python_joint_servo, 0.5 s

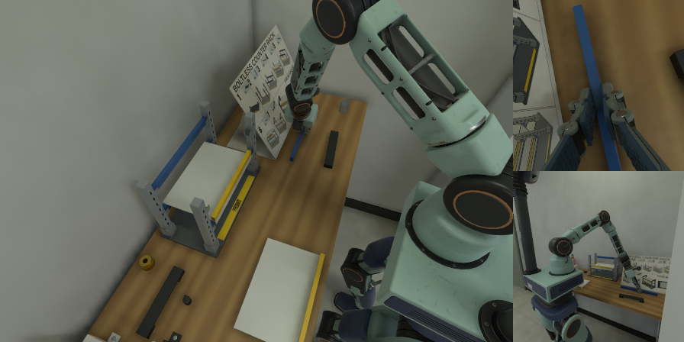R joints 15 55 -16 105 -64 13 -60, 469 -358 828, 7 -49 -87, -99 -15 0, 11. Torso joints 418. Base. Camera 216 395 1564, 33 -53 -79, -87 -50 -3
arm.servo_j([0.257, 0.952, -0.286, 1.827, -1.115, 0.231, -1.040])
arm.gripper.move(0.011)
torso.move(0.418)
base.move(0.000, 0.000, 0.000)

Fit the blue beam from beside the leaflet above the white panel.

arm.servo_j([0.330, 0.722, -0.144, 1.912, -1.018, 0.396, -1.216])
arm.gripper.move(0.000)
